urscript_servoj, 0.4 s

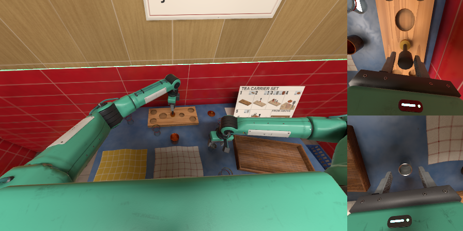R joints 68 60 -105 125 -119 70 -109, 401 -265 97, 0 1 -100, 0 100 1, 66. L joints 64 5 -73 62 60 -89 -46, 676 -22 136, 1 -1 -100, 99 -16 1, 46. Torso joints 828. Base. Camera 131 -5 751, 60 -2 -80, -4 -100 0
servoj([1.1925, 1.0446, -1.8257, 2.1735, -2.0833, 1.2137, -1.8947]) # right
rq_move(102) # right
servoj([1.1208, 0.0858, -1.2735, 1.0763, 1.0549, -1.5531, -0.8067]) # left
rq_move(149) # left
set_torso([0.828])
set_base([0.000, 0.000, 0.0000])

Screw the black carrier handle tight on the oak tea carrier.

servoj([1.1951, 1.0458, -1.8245, 2.1762, -2.0806, 1.2164, -1.8946]) # right
servoj([1.0733, 0.0724, -1.1789, 1.0824, 0.9669, -1.6001, 0.0058]) # left
set_torso([0.826])
set_base([0.000, 0.000, 0.0005])
